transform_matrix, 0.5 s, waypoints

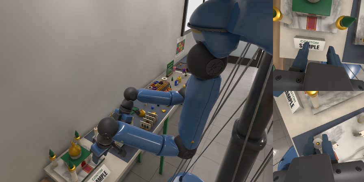R 443 238 111, 11 47 -87, 97 -23 0, 19. L 406 401 123, 34 -2 -94, -6 -100 0, 43. Base. Camera -12 735 754, 48 -72 -50, -84 -55 -1
right matrix: 0.198 0.974 0.108 0.443 0.851 -0.226 0.474 0.238 0.486 -0.002 -0.874 0.111; gripper: 0.019
left matrix: 0.938 -0.060 0.341 0.406 -0.058 -0.998 -0.017 0.401 0.341 -0.004 -0.940 0.123; gripper: 0.043
base: 0.000 0.000 0.000

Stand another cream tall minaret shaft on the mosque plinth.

right matrix: 0.198 0.974 0.110 0.443 0.850 -0.226 0.475 0.238 0.487 -0.001 -0.873 0.090; gripper: 0.034
left matrix: 0.939 -0.060 0.338 0.407 -0.057 -0.998 -0.017 0.400 0.338 -0.004 -0.941 0.122
base: 0.000 0.001 0.000
